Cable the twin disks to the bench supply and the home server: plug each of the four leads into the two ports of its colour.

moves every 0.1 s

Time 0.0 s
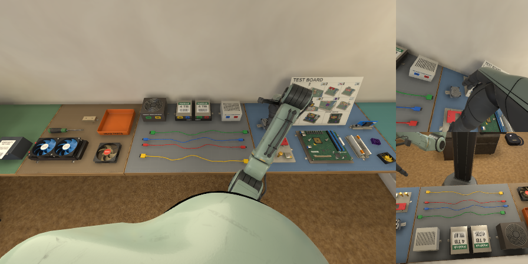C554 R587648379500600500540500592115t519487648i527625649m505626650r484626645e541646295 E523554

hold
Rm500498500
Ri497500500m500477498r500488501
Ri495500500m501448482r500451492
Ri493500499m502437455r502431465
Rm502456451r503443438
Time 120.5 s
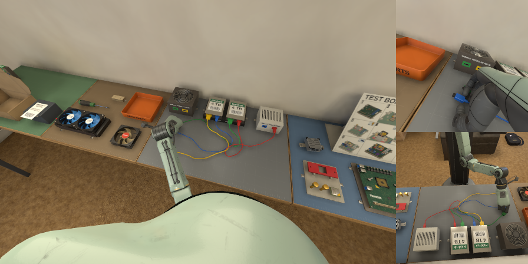C554 R461687389477595520544493589012t522534629i523579630m508552590r487549580e493663272 E523554

R498505495
R498506496
hold
Ri500499500
hold
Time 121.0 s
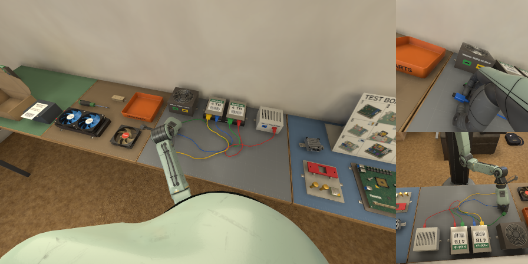C554 R460688388477595520544493589010t523536627i523579630m508552590r487548580e493664271 E523554

Rt499497502i500499500
hold
Rt499496503
Rt499498502i500499500
Rt499502502i500495500
hold
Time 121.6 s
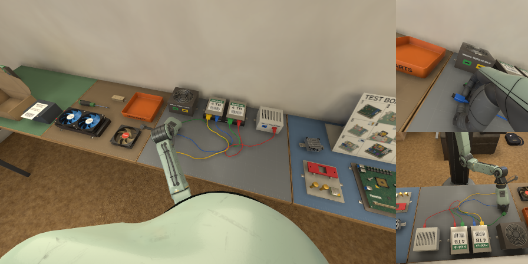C554 R460688388476595519544493589007t523537628i524576631m508552590r487548580e493664271 E523554

Rt500503501i501495500
Ri501495500
Ri501495500
Rt499502501i500495500
Rt499500500i500498499
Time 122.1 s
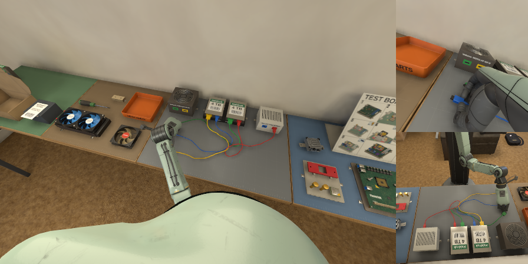C554 R460688387476595519544493589003t523539628i524570631m508552590r487548580e493664271 E523554

Rt500506497i501493496m500500497r500500497
Rt501512494i502488492m500499496r500500496
Rt502514494i503487492m500500496
R501500501t502516494i503486493m500500496r500500497
R501497501m500500496r500500497
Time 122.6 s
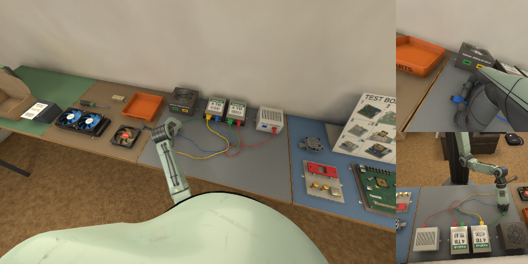C554 R460688387477595519544493589001t523540628i527569631m508552584r487549575e493664271 E523554

R500492501t501514494m500500496r500500497
R499488500t500509496i499490494m500500496r500500497
R499491500t500506497i498493496m500500496r500501497
R500497500m500500496r500501497
Rm500501497r500501497
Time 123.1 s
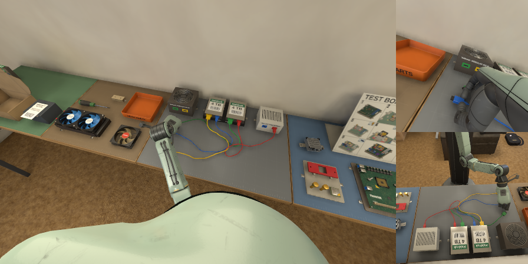C554 R460685387477595519544493589001t522540628i524569631m508552577r487550570e493664272 E523554

hold
Rm500502499r500501498
hold
R504493499500502500500
R510484498500506501500
R518474497500510501500
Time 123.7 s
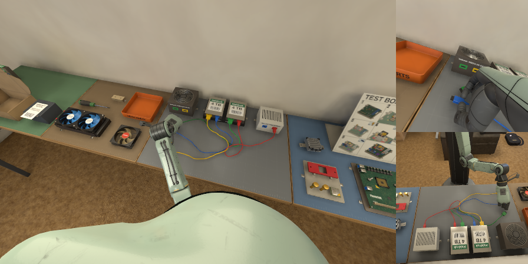C554 R462681387477595520548493587003t522540628i524569631m508554576r487551568e493663272 E523554

R527466495500514501500t502507497r500501500
R538466494501517501500t502509496i502491495
R549472493501519502500t502511495i502489494
R556484491500519502500t501512494i502488493
R560494491500518501500t502514493i503486492
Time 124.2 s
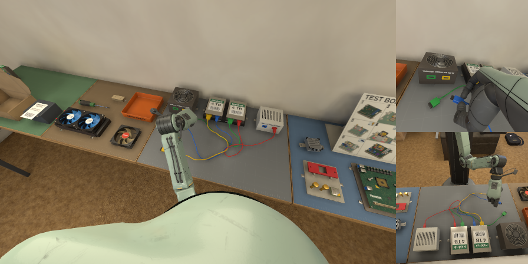C554 R484666383481594529573494568003t523540628i524569631m508554576r487552568e495663274 E523554

R561499491501517500500t502515493i503485492
R561501490501516500500
R561501490501516501500i502485491
R561502490501516501500
R560501490501516500500
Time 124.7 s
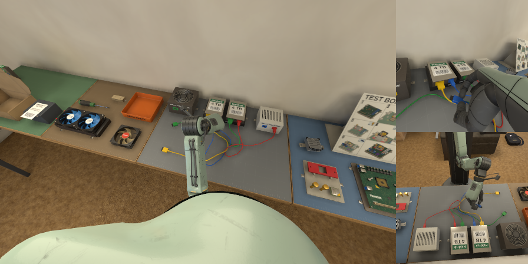C554 R518666378488593535590495543002t523540628i531567631m508554576r487552568e503665270 E523554

R560501491501517500500
R560501491501517500500
R561501491502517499500t503516492
R561501490502517499500
R560501490502517500500
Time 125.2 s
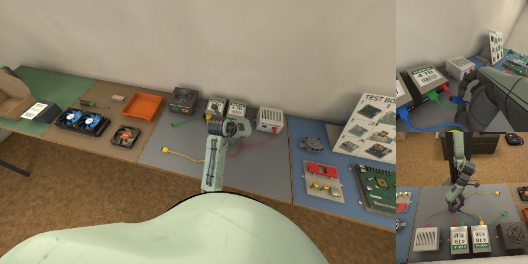C554 R551667372499592540599496513001t522540629i532567631m508554576r487552568e509664270 E523554

R560503492501517500500t504516492i495486491
R559507493501517499500
R554517497502518499500t505516491
R548529501502520499500
R537529509502516499500
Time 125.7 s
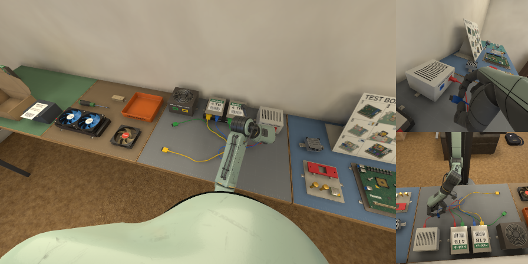C554 R582674369512590541598497480002t523540629i531567631m508554576r487552568e516662276 E523554

R525521515501511499500
R515511517500506499500
R507504517500502499500
R503500511t505515492
Rt505511494i496490493m500500499r500501499
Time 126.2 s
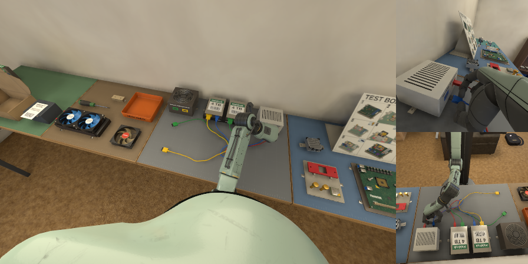C554 R590680377517590540595496470002t523540629i531567631m508554576r487552568e520659283 E523554

R500500500t503507496i495494496
hold
Ri499494497
Rr500499500
hold
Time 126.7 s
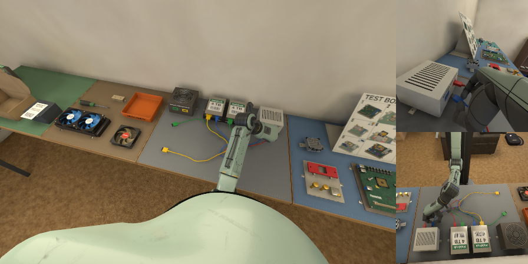C554 R590680377517590540595496470003t525539628i524568631m508554575r487552567e520659283 E523554

R500500500
R500500500500498500500
R500499499500496500500
R500499498500495500500
R500499499499494500500
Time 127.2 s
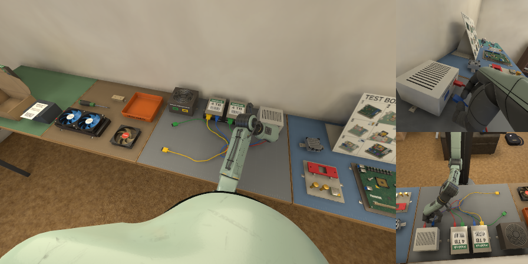C554 R590680377515590541597496475003t525539628i524568631m508554575r487552567e520659282 E523554

R500499499499494500500t500508497i501495497
R500499499500494500500
R500500500500495500500
R500500501499496500500
hold
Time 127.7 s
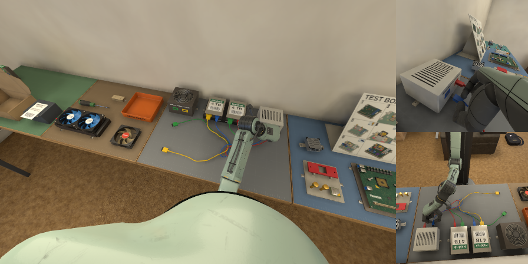C554 R589680377511591541599495485002t525540628i524569631m508554575r487552567e520660280 E523554

R500499501500499500500
hold
hold
R500499501493501501500
R500497503487501502500
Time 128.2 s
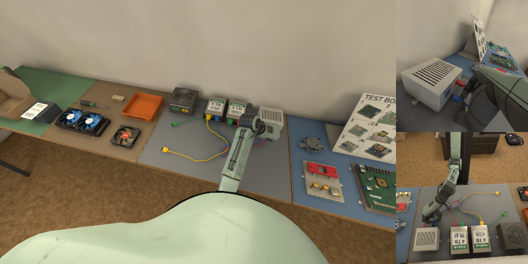C554 R589679377510593535599495485002t525540628i524569631m508554575r487552567e521659282 E523554

R500496505489501502500t499507496i501493496
R501497504493501501500t499507497i501493497
R502497503
R502498504
R501501503
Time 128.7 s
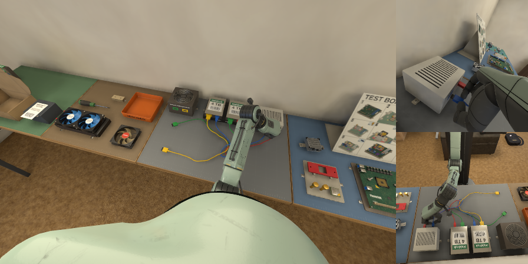C554 R590678379508596526599496485002t523540628i524569631m508554575r487552567e523655290 E523554

R500501503
R500500502500500500500
R500500502
R501500502500501500500
R501499503
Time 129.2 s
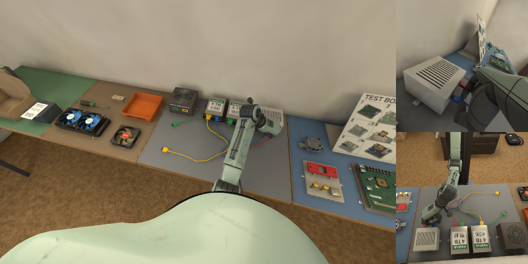C554 R590679380509596526599496484002t522540628i524569631m508554575r487552567e524655291 E523554

R500499502500501500500t502508496i502492496
Rt502510495i502490494m500500501
Rt502511495i502488494
Rt502513494i502487493
Rt503514493i503485492
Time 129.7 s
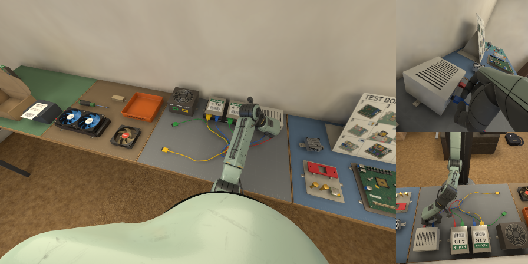C554 R590678380509596526598496483002t523541628i524569631m508554576r487552567e524654291 E523554

Rt502515493i503485491
hold
R500501501
R500501501500499500500
R501501500
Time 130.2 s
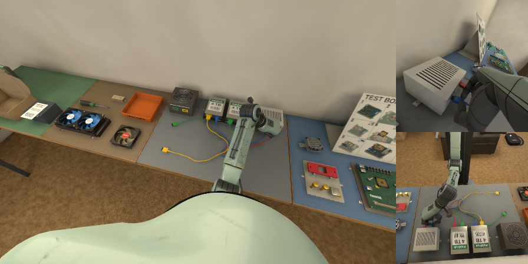C554 R590678380509596526599496484002t522541628i524569631m508554576r487552567e524654291 E523554

R502500500
R502500500
Rt502510495i502489494m500500499
Rt502506497i501493496
R499501501
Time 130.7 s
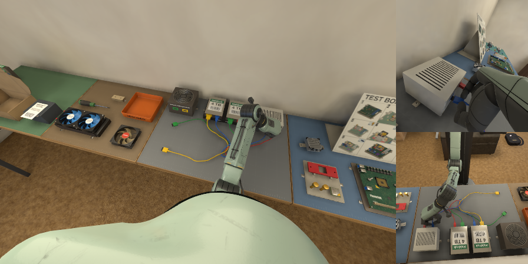C554 R591678380509596526599496484002t522540628i524569631m508554575r487552567e524654291 E523554

R499501501500501500500
Rt502508497i502492496
Rt502509496i502490495
Rt502511495i502489494
Rt502513494i502487492
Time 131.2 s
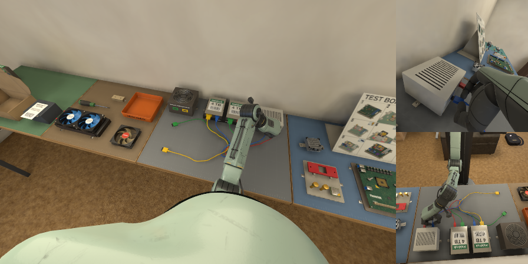C554 R591679380509596526598496483002t522540628i524569631m508554575r487552567e524654291 E523554

R500500501t503515493i503485491
R501500501499499500500
R502500500
R502500500
hold
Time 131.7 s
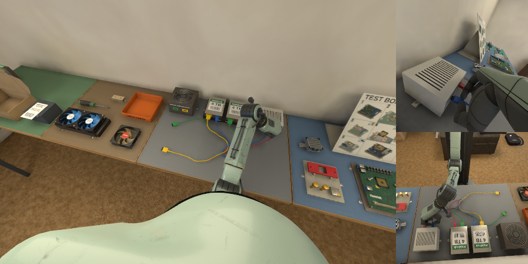C554 R591678380508596526599496484002t523540628i525569631m508554575r487552567e524654291 E523554

R501500500t502511495i502489493
R501500501t502512494i502487492
R500501501500501500500t502510495i502489494
R499501501t502509496i502491495
Rt502511495i502489494
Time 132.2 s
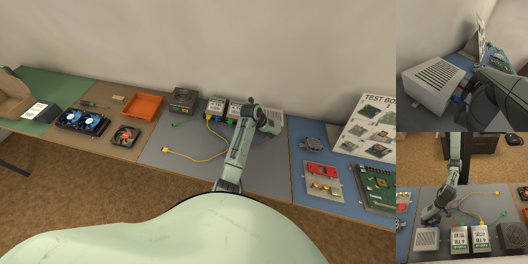C554 R591679380509596526598496483002t523540628i524569631m508554575r487552567e524654291 E523554

Rt502513494i502487492
R500500501t503514493i503486491
Rt503516492i503484490m500500501
R500499501498500500500t504524486i505477484r500500501
R500499502495501501500t504525485i504475482
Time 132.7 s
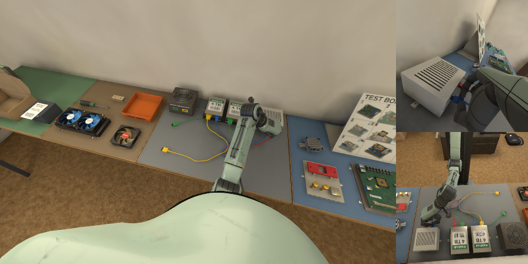C554 R591678380509597524598496483001t522541628i527569631m508554576r487552567e524654292 E523554

R499499502496502501500t504527484i502474481
Rt505525486i504475483
R500500501499501500500t506527484i506474481
R501500502i506473480
R501500502500502500500
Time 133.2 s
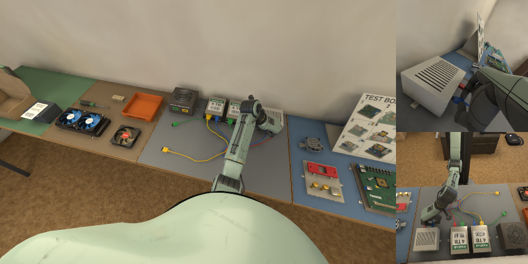C554 R591678380509597521598496480002t522541629i524569632m508554576r487552568e525652295 E523554

R500501503
R500501503500501500500
R501500504500501500500
hold
R501500504500501500500
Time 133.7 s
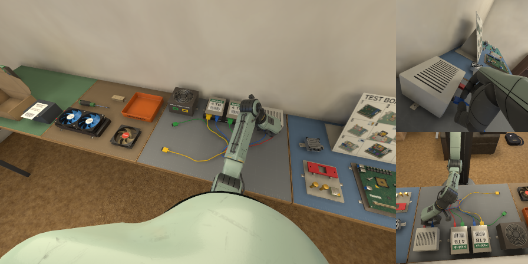C554 R592678381509597521597496478002t521541629i524569632m508554576r487552568e525651296 E523554

hold
hold
R500501504501504501500
R499501504501508502500
R499501504501506501500
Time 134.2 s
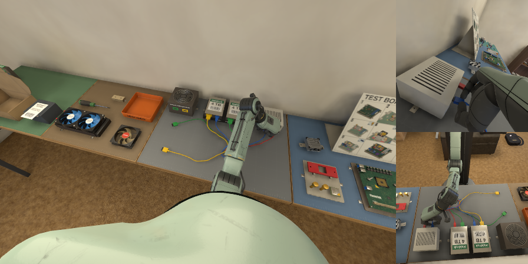C554 R591678381509597521596498470002t521541629i524569632m508554576r487552568e526650297 E523554

hold
R501500504
hold
R501500504500499500500
R501500505500495498500
